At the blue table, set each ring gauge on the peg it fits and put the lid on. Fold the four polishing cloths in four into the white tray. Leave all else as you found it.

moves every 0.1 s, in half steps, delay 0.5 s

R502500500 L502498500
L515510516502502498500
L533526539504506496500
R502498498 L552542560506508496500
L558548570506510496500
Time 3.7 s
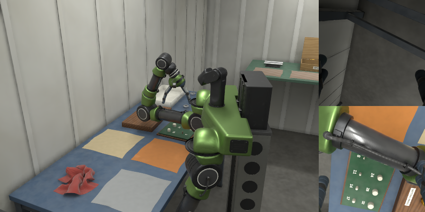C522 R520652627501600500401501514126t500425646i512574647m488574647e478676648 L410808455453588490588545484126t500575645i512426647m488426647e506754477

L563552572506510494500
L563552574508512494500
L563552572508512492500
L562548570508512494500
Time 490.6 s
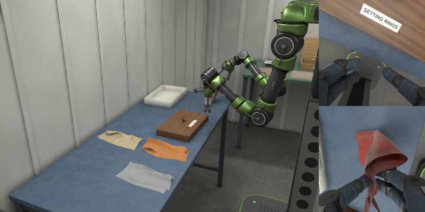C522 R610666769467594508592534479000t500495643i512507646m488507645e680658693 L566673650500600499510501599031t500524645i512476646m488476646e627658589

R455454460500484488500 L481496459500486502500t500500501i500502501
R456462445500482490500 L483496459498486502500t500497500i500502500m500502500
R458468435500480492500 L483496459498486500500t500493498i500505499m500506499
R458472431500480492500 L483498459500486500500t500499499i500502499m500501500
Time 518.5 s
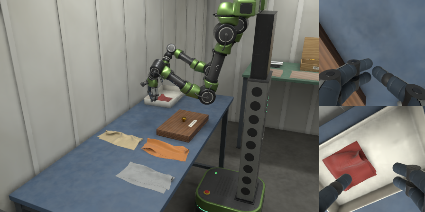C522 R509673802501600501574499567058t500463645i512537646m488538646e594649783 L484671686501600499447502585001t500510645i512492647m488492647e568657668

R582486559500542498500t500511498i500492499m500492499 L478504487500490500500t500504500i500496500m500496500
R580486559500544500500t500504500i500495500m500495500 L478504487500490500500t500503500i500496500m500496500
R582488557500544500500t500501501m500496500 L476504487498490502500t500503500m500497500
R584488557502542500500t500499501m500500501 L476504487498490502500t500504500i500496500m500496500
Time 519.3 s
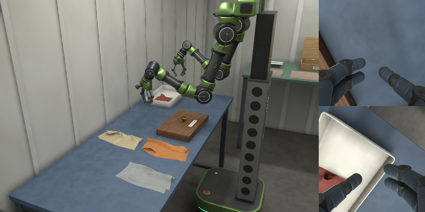C522 R536669822501600500598499522032t500476644i512526646m488525646e613656782 L475673682501600499437502578020t500519646i512482647m488482647e563656667

R607494534500532500500i500501501 L476504487500490502500
R609494534500532498500 L476504487500490502500t500504500i500497500m500497500
R611496534500532498500 L476504487500490500500
R611496534500532498500 L476504487500490500500t500503500i500497500m500497500
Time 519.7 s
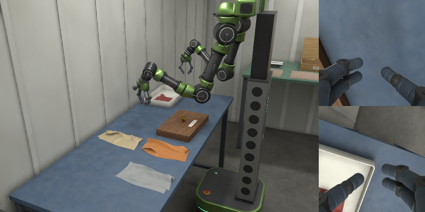C522 R552667831501600500600499498026t500479644i512523646m488522646e620657781 L470674680501600499433502574028t500523646i512478647m488478647e560655667

R611496534502532498500 L476504487500490500500t500502500i500497500m500497500
R611496534502532498500 L478504487500490500500t500503500i500496500m500496500
R611496534500532498500 L478504487500490502500
R611496534500532498500 L476504487500490502500t500503500i500497500m500497500
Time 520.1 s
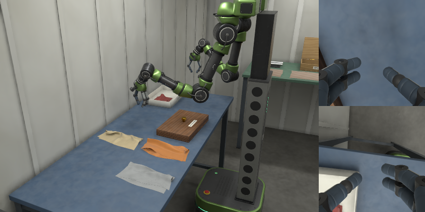C522 R570667837501600499598499478029t500476646i512523647m488523647e628659776 L466675678501600499428501570034t500526646i512475647m488475647e557654666

R609496534500532498500 L476506487500490502500
R609496534500532498500 L476504487500490500500t500504500i500497500m500497500
R611496534500532498500 L476504487500490500500t500503500i500497500
R605496532502532498500 L478504487500490500500
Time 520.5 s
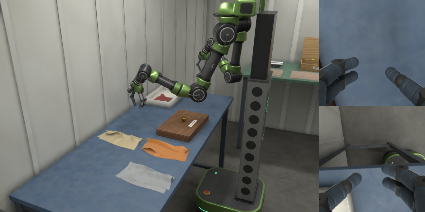C522 R589666843501600499592499460030t500476646i512523647m488523647e632659772 L461676676502600499424502565041t500530646i512472647m488471647e554653666

R575496523502522498500 L486502490
L494500494
R512498504
hold
